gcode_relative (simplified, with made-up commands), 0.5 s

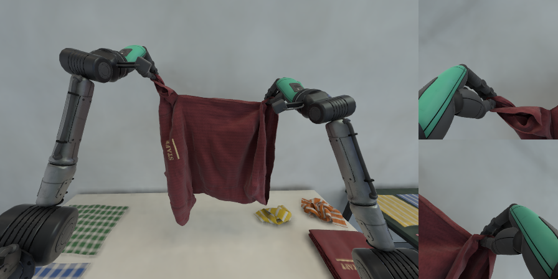R 622 -218 1513, 88 12 -46, 45 7 89, 0, tips 15 42 125, 22 55 127, 2 50 126, -13 47 122, -27 49 109. L 625 192 1598, 88 -13 -46, -45 7 -89, 0, tips 14 -40 124, 23 -52 126, 5 -52 126, -12 -46 122, -27 -48 109. Base. Head 0 20. Camera 98 0 1554, 94 0 -35, 0 -100 0

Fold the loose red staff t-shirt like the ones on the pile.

T1 G91 G1 X6.2 Y0.2 Z-1.8 A0.0 B0.0 C0.0 S0.3
T2 G91 G1 X6.2 Y-0.2 Z-2.4
